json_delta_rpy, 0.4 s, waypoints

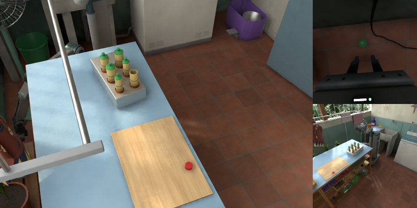R 599 255 109, 20 -2 -98, -9 -100 0, 36. Base. Camera 237 1802 1896, -28 -61 -74, -91 41 0

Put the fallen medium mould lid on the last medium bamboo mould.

{"arm": {"position": {"x": -8.4, "y": 7.8, "z": -27.2}, "rotation": {"roll": 0.1, "pitch": 4.3, "yaw": 1.7}}, "base": {"forward": 0.1, "left": 0.0, "turn_left": 0.0}}
